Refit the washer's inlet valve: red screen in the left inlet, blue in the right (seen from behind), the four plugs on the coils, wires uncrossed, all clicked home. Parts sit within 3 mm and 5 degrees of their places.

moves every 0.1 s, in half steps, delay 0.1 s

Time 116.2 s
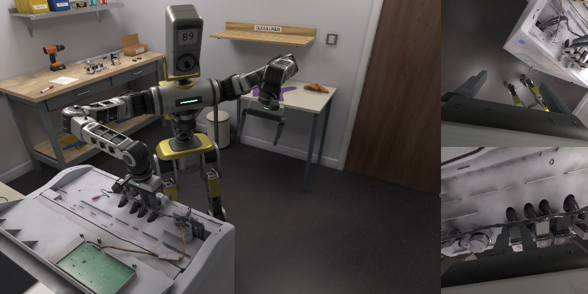C531 R439670436505600508414500551023e378608474 L529626465477596484404480521110e564586541

hold
hold
hold
hold
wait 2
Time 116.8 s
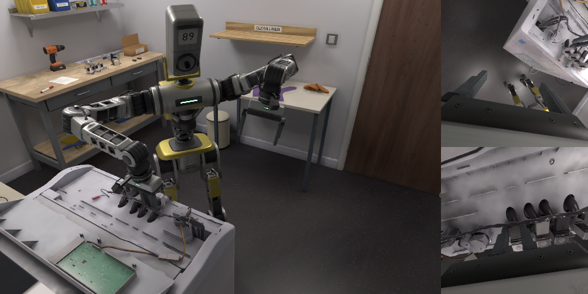C531 R439671436506599509414500551023e378608474 L529626465477596484404480521110e564586541

hold
R500502500502500499510
R500502500502500499506
hold
hold
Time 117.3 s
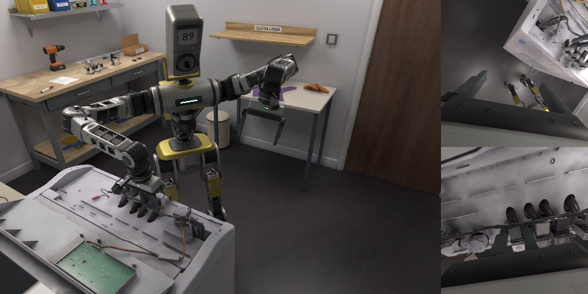C531 R439671436506599510414500551029e378609474 L529626465477596484404480521110e564586541

R498496501
R500484503
R501470502
R503460503
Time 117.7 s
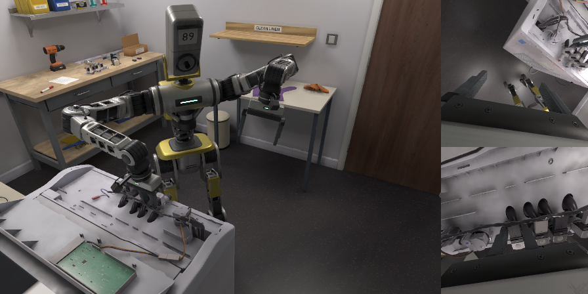C531 R439669437506599510414500551029e378608474 L529626465477596484404480521110e564586541

R498456507498500501500
R479454519495500504500
R459454528494500505507
R445456537492500506500e446482536
